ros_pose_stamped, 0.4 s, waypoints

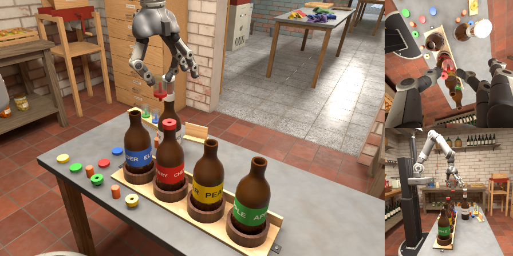R 484 -194 352, 6 -1 -100, 95 -32 6, 30, tips 0 -27 175, 30 98 176, 0 26 177, -30 94 176. Camera -15 -685 612, 68 51 -52, 61 -79 3
pose: {position: {x: 0.4845, y: -0.1942, z: 0.3519}, orientation: {x: 0.812, y: 0.582, z: 0.020, w: 0.023}}
gripper: {position: 0.0299}
thumb: {thumb_x: 0.0000, thumb_y: -0.0274, thumb_z: 0.1746}
index: {index_x: 0.0303, index_y: 0.0979, index_z: 0.1756}
middle: {middle_x: 0.0000, middle_y: 0.0259, middle_z: 0.1770}
ring: {ring_x: -0.0303, ring_y: 0.0941, ring_z: 0.1759}

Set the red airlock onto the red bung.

pose: {position: {x: 0.4502, y: -0.2545, z: 0.3395}, orientation: {x: 0.813, y: 0.582, z: 0.018, w: 0.024}}
gripper: {position: 0.0154}
thumb: {thumb_x: 0.0000, thumb_y: 0.0041, thumb_z: 0.1608}
index: {index_x: 0.0303, index_y: 0.0978, index_z: 0.1756}
middle: {middle_x: 0.0000, middle_y: -0.0212, middle_z: 0.1520}
ring: {ring_x: -0.0303, ring_y: 0.0942, ring_z: 0.1759}
